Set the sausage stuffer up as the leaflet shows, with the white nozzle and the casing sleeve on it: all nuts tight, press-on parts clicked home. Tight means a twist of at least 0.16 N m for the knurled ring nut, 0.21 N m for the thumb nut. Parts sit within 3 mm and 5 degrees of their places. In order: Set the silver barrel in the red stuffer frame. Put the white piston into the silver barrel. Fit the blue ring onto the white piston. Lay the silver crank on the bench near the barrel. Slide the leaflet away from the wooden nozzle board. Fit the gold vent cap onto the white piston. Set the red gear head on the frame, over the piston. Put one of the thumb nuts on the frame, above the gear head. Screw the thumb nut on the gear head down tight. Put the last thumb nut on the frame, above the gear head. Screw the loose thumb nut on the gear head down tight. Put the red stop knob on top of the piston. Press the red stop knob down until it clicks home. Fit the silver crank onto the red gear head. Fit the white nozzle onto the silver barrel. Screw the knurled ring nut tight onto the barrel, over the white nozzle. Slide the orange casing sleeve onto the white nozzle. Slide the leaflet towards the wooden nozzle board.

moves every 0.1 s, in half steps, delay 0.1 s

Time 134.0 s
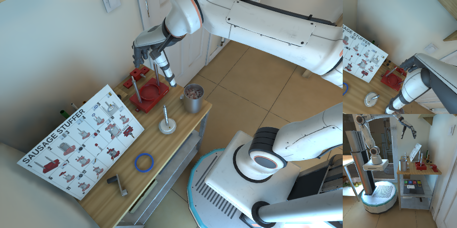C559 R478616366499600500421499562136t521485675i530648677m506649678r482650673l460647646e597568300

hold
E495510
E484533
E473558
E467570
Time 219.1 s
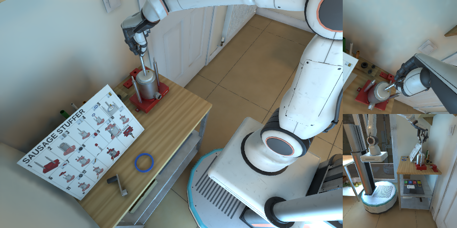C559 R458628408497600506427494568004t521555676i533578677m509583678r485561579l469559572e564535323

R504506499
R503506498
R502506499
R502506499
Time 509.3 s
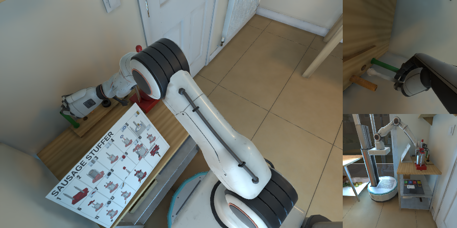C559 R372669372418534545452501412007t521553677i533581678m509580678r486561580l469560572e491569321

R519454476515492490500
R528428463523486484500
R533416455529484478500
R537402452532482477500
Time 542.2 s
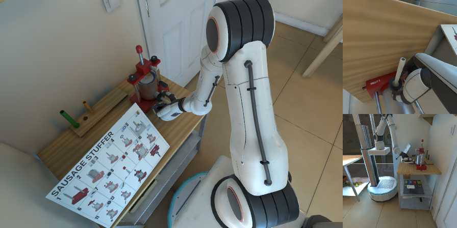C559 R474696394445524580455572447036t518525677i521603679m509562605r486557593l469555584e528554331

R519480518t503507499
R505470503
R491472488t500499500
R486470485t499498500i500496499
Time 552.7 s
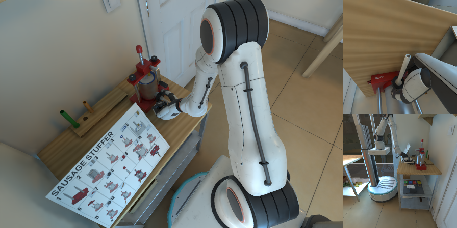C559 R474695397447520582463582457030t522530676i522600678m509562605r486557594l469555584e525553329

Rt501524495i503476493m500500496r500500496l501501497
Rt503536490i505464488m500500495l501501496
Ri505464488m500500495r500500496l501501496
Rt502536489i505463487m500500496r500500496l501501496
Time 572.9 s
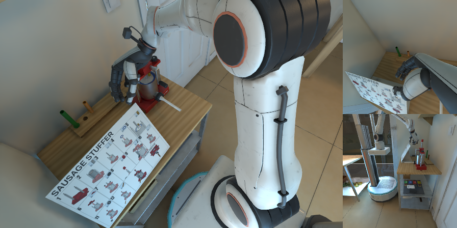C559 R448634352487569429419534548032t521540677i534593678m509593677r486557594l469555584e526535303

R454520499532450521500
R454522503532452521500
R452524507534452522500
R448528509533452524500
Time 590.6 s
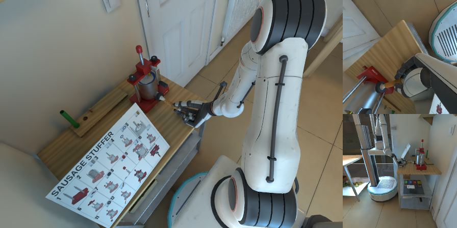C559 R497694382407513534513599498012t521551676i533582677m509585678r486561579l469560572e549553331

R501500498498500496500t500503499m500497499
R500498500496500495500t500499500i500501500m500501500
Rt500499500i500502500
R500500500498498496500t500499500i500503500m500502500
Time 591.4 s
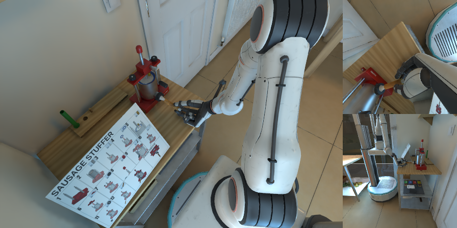C559 R498695382408518534517598495019t520547676i533586677m509589678r486561579l469560572e549551329

R546500460i500503500r500498506l501497508
R541500466l501499505
R531500474r500500503l500501504
R515498486l501500502
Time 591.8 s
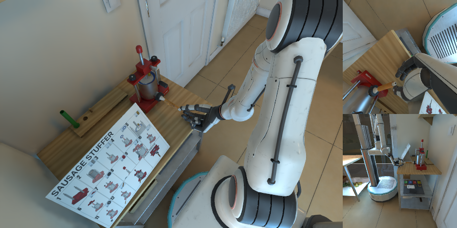C559 R506695375408518534517598495029t521541676i533592677m509592678r486558587l469556580e556550327

Rr500500503l501500502
Rr500500503l501499502
R500500500r500500503
R499496497501498498500t500496501i500503501m500504500r500500503
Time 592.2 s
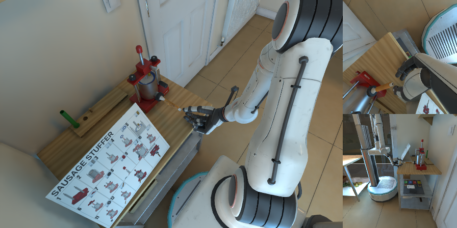C559 R509695372408518534517598495030t521541676i533592677m509592678r486558591l469557583e557550327

R496482486503488495500t500495501i500505501m500505500l501499501
R491464472504474489500t500495500i500504500
R486446457508460482500m500502500
R481436449513450478500
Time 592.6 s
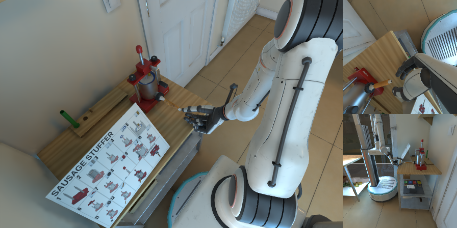C559 R509691369406521525522598499039t521537677i533596678m509596678r486557594l470556584e556545322

R477434452519446476500
R472436456520444477500
R468440463521442480500
R464442467520442482500
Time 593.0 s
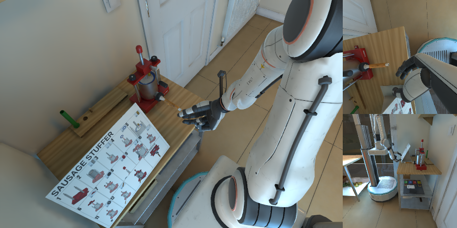C559 R505680358407536498535592518040t521535677i533597678m509597678r486557594l470555584e548533303

R457444470521442484500
R453444470520442486500
R445440470521440487500
R441440470520440489500
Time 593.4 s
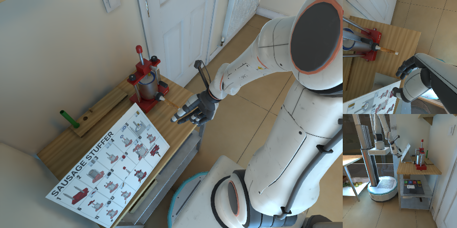C559 R496667349423553464533581549041t521535677i533597678m509597678r486557594l470555584e543527287

R434438466517440491500
R430438461516440493500
R426436457515440495500
R423436450512440495500
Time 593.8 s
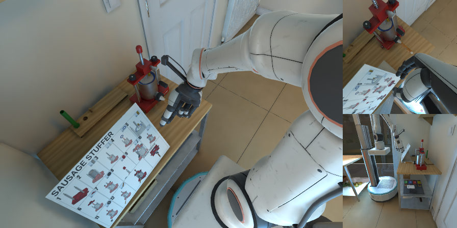C559 R483655340450566444512569571041t521535677i533597678m509597678r486557594l470555584e542525275

R420434442512440495500
R424436440514440496500
R428440437515440497500
R428442437516442496500
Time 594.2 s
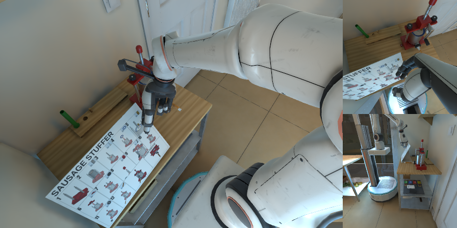C559 R468641327482575437482561577041t521535677i533597678m509597678r486557594l470555584e543524268

R428448442519444495500
R426456448523446497500
R421470456528446500500
R415484467531448502500
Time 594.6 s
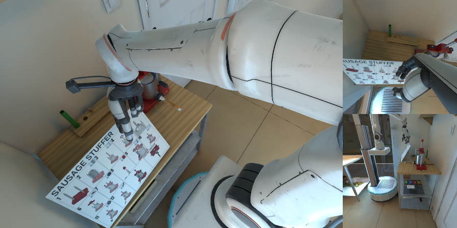C559 R454631315511585449452550572041t521535677i533597678m509597678r486557594l470555584e544524267

R404502479531452506500
R401522491531458511500
R417532503523470511500
R440530507516482512500
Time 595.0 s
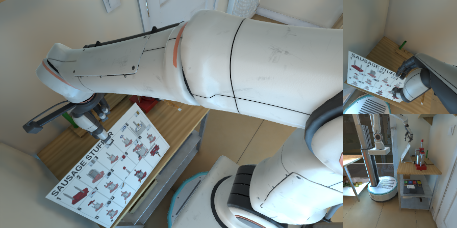C559 R438630312523594474429534561041t521535677i533597678m509597678r486557594l470555584e536525270

R471518506507492508500
R494506503501498505500
hold
hold
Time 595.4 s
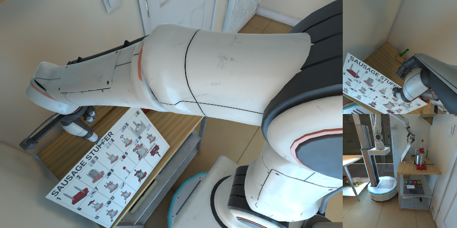C559 R426635313521597487420525555041t521535677i533597678m509597678r486557594l470555584e531526272

R503500499
hold
R502508497t500505500i500496500m500495500
R501522491
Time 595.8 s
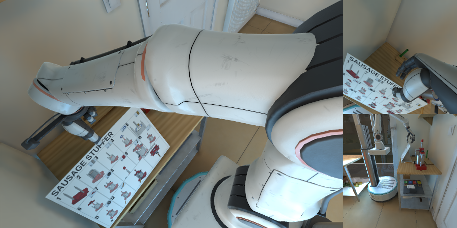C559 R426635313520597487420524555041t521535677i533597678m509597678r486557594l470555584e531525271

R502538489499500502500t500501500i500499500m500499500
R504546489t500504499i500499500m500498499r500500499l500500499
R508542491t500501500i500499500m500499500r500499500l500500501
R508532493t500504499m500497499r500500499l500500499
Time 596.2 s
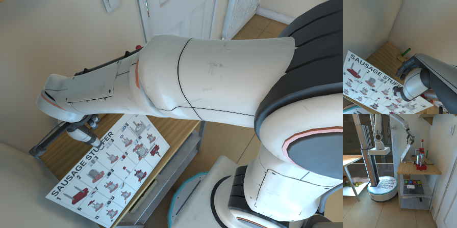C559 R426643311520597487420524555033t521539676i533594678m509594678r486557593l470555584e529526272

R506518497t501508498i500496499m500495499r500501496l500501497
R503506499t500500501i500499500m500501500r500500501l501500500
Rt500501500i500499500m500499500r500500501l500500501
Rt499495501i500501501m500503501r500500503
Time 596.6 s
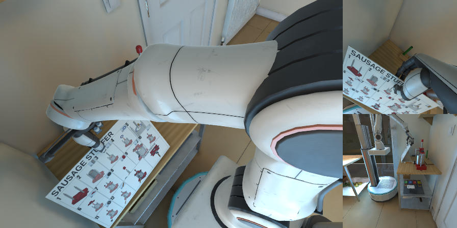C559 R427648310519597486420524555024t522545675i533591677m509589677r486557591l470556583e528526273

Rl500500501
hold
hold
R504498500
hold
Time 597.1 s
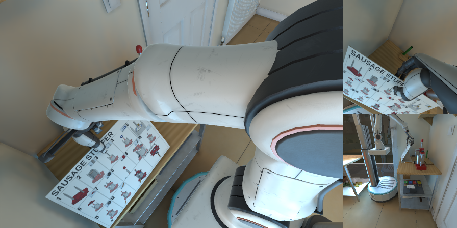C559 R427648310519597486420524555030t521541676i534592678m509592678r486557594l470556585e528526273

hold
hold
Rt500505500i500494500m500495500
hold
Ri500494500m500495500
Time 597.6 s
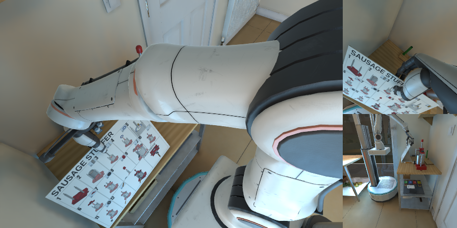C559 R427647310519597486420524555025t521543676i534589678m509590678r486557594l470556585e528526272

Rt500503500i500494500m500495500
Rt500503500i500494500m500495500
Rt500503500i500494499m500495500
Rt500504500i500493499m500495500
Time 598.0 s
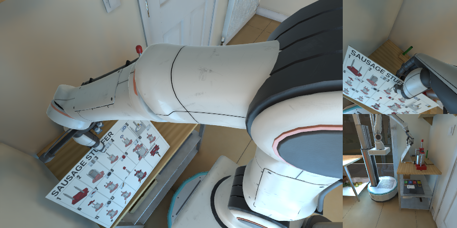C559 R427647310519597486420524555013t521548676i534581678m509583678r486557594l470556585e528526272

Rm500495500
Rt500504500i500501500m500495500
Rt500504500i500502500m500495500
Rt500504500m500496500
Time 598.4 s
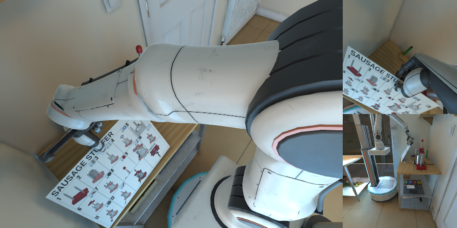C559 R427647310519597486420524555004t521552676i534578678m509577678r486557594l470556585e528526272

Rt500504500m500500499
Rt500501500i500499500m500498499
Rt500505498i499497499m499495497r500500498l500500498
Rt501508497i499495498m499491497r500500496l501500496
Rt501510496i499495498m499492496r500500496l501501496
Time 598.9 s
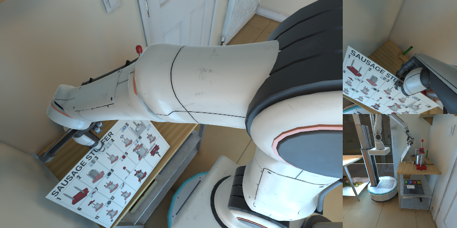C559 R427648310519597486420524555001t522555676i534578678m509576678r486557594l470556584e528526272

Rt501510497r500500496l501501496
Rr500500496l501501496
Rm500493497r499500496
R502496501t501510497r499501496l500501497
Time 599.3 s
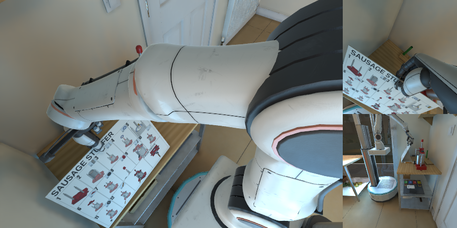C559 R427648310519597486420524555000t521555676i533576677m509575678r486557589l470557579e528526272

R501494503r500501496l500501497
R492492509
R481490517r500501496l500501497
R470492524
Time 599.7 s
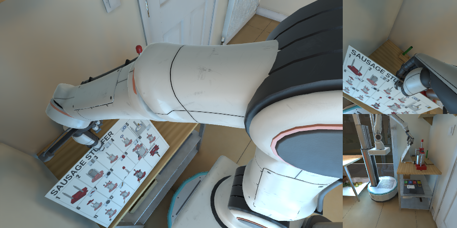C559 R427647310520597486420524555000t522555676i533576677m509575678r486558584l470558575e527526273

R462496529
R459496531r499502499l500501499
R459496531
R459496534
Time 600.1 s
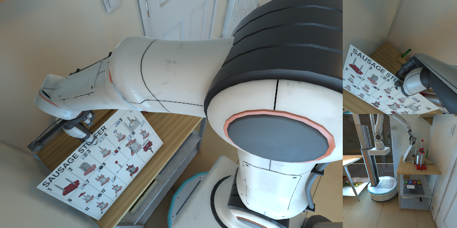C559 R419646316520597486420524555000t522555676i533576677m509575678r486559580l469559573e520528276

R460496532r500502499
R460496532
R459496531
R459496531
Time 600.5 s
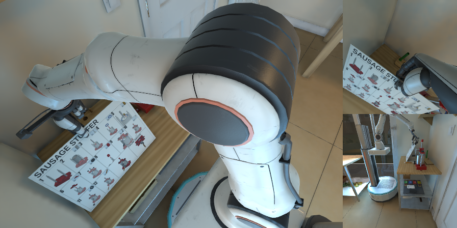C559 R409646324520597486420524555000t522555676i533576677m509575678r486561579l469560572e511532281

R460496532
R461496531
R460496532
R466498526
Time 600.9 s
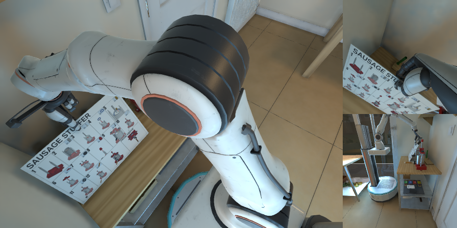C559 R399646330520597486420524555000t522555676i533576677m509575678r486561579l469560572e503537285

R477500519
R489502510
R494500506
R498500503
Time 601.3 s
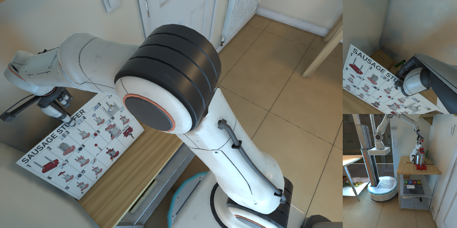C559 R394647335520597486420524555000t522555676i533576677m509575678r486561579l469560572e498541288

hold
R502498501
R503498499502500501500
hold
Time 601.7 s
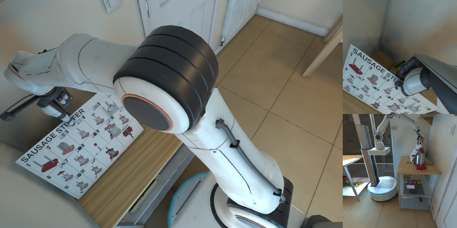C559 R393647335519597486420524555000t522555676i533576677m509575678r486561579l469560572e498541289

hold
Rt500505498i500498499m499497498
Rt499500500i500499500m500499500
Rt500499500i500501500m500501500
Rt500498500i500502500m500502500
Rt500498500i500502500m500502500
Rt500497500i500503500m500502500
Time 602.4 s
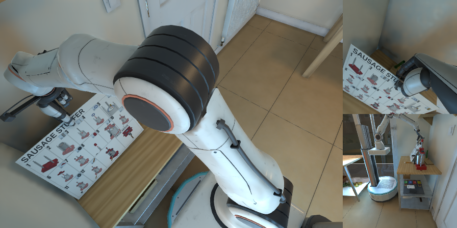C559 R393647335519597487420523555003t522554676i534578677m509577679r486561579l469560572e498541288

Rt500492500i500510500m500512499r500497504l501498504
Rt500486500i501517500m500519498r500498504l500498504
Rt500485500i501519500m499523498r500497509l501497508
Rt500491500i499509500m500510500r500499506l500499505
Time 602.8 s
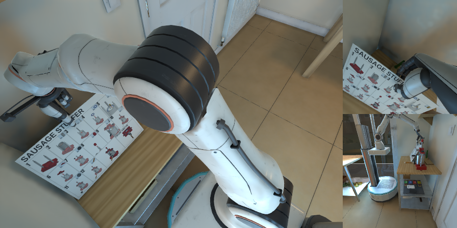C559 R393647335519597487420523555023t521545676i534589677m509589677r486559583l469558575e498541288

Rm500501501l500500504
Ri499498500m500496501r500500503l501500502
Rr500500503l501500502
Rr500500503l501500502
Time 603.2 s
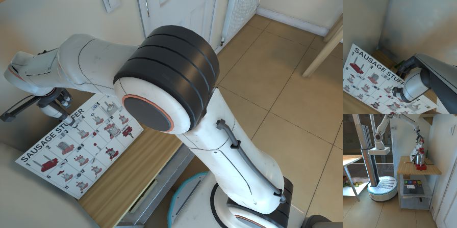C559 R393647335519597487420523555041t521536676i533598677m509599678r486558589l469557581e498541288

Rr500500503l500500502
Rr500499502l500499502
R501490503
R498476503l501499501
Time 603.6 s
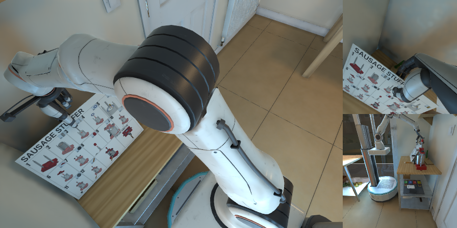C559 R393647335519597487420523555040t521536676i533597677m509597678r486558593l469556584e498541288

R497458505
R494442506
R511444493
R544460468
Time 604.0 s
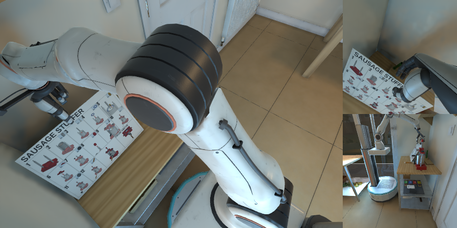C559 R392639336519597487420523555040t521536676i533597677m509597678r486557594l470555585e499540288

R570476448
R580480442
R576484445
R561488455
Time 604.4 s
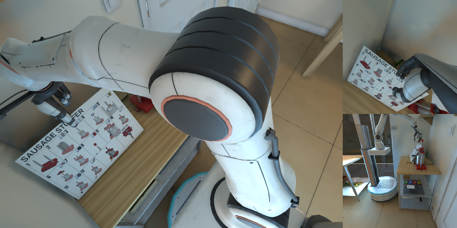C559 R404633327518598488420522555040t521536676i533597677m509597678r486557594l470555585e512532281

R538492471
R518496489
hold
hold
